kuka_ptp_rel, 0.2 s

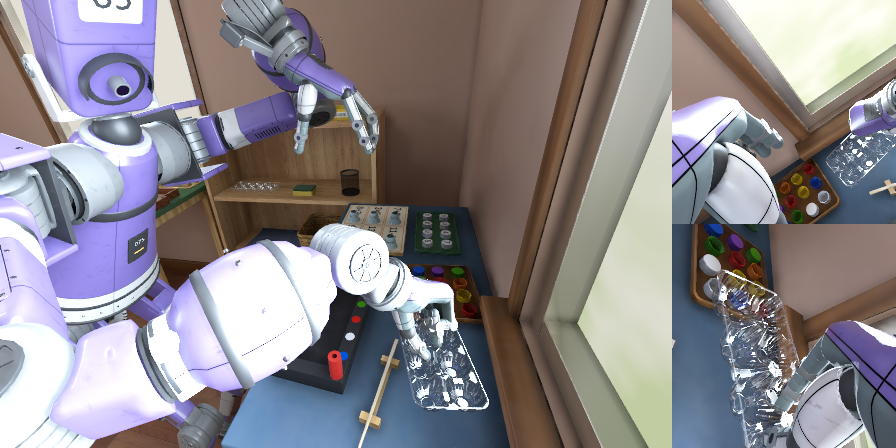R joints 105 36 -74 89 62 -55 -10, 649 -93 118, 29 -18 -94, 54 84 0, 7, tips 15 31 124, 16 61 125, 7 45 63, -10 43 56. L joints 132 26 -58 111 72 -115 74, 483 46 380, 0 0 -100, -100 0 0, 96, tips 15 12 123, 21 -106 124, 4 -106 125, -13 -107 122. Torso joints 337. Base. Camera 620 -419 492, -26 85 -46, 96 25 -8

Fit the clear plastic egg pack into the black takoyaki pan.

R: PTP_REL {A1 -0.81, A2 1.30, A3 -0.04, A4 11.21, A5 -7.57, A6 -5.79, A7 13.10}
R: GRIP(0.0)
